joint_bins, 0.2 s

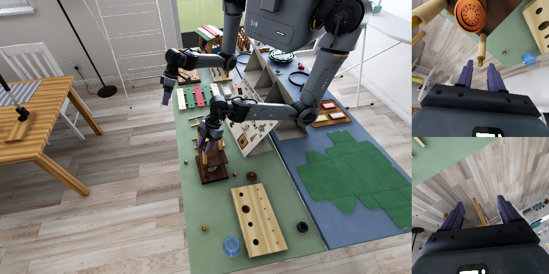R joints -2 0 0 119 2 -93 40, 484 -249 342, 42 0 -91, 61 74 28, 75. L joints 13 9 -31 102 -7 -88 42, 518 90 298, 41 2 -91, -6 100 0, 34. Torso joints 787. Base. Camera 801 475 974, -38 -50 -78, -77 64 -3

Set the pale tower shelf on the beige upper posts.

100 124 125 132 107 156 94 210 127 124 142 146 127 115 121 91 128 128 128 128
